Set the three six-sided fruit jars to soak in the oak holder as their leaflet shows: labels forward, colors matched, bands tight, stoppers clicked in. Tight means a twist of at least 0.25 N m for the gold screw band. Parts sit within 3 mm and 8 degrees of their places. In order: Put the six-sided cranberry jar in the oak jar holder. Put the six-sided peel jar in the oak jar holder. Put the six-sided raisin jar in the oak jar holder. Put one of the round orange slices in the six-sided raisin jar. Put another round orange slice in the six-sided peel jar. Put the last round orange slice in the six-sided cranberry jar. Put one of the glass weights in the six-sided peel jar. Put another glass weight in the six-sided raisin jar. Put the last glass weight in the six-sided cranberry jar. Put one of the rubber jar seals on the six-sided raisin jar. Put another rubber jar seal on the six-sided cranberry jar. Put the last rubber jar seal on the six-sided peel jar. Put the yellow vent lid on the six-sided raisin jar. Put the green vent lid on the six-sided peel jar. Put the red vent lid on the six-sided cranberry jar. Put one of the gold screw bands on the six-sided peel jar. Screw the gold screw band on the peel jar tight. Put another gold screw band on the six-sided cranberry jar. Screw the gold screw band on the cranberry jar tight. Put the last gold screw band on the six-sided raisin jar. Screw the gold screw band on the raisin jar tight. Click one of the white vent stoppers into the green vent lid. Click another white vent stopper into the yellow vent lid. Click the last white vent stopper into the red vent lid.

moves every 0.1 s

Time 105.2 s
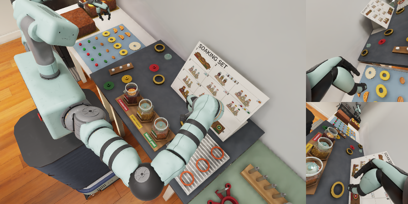C558 R542672352501600500490500600011t513523605i513556606m506537562e499630274 L434676510507600495401507490014t513479604i513442605m505464562e340636484

L512507498497498498500e508512508
L515506496497499498500e512510509
L518506493497500498500e515510510
L521504490498501499500e517507510
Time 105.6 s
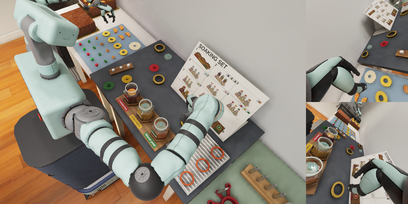C558 R542672352500600500490500600011t513523605i513556606m506537562e499631274 L441679509509599490401508488014t513479604i513442605m505464562e345641487

L523502488498502500500e520504510
L524501486499503500500e521500509
L523500485500503501500e522498508
L522497485501503501500e523495507
